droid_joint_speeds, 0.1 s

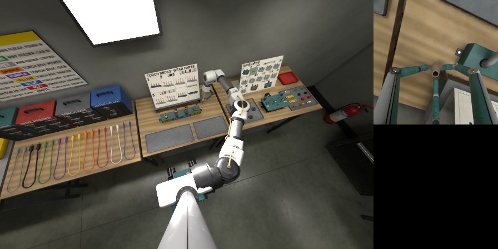R joints 81 44 -89 47 -92 81 103, 674 -398 64, 0 0 -100, 18 98 0, 42, tips 0 -27 199, 24 14 199, -23 14 199. Torso joints 393. Base. Camera 50 -28 1075, 38 -11 -92, -30 -95 0

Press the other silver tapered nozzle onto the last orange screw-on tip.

[-0.01, 0.00, 0.00, 0.00, 0.00, -0.01, 0.00, 0.81, 0.000, 0.010, 0.000, -0.010, -0.005, 0.000, 0.010, -0.005, 0.000, 0.000, 0.000, 0.000, 0.00]
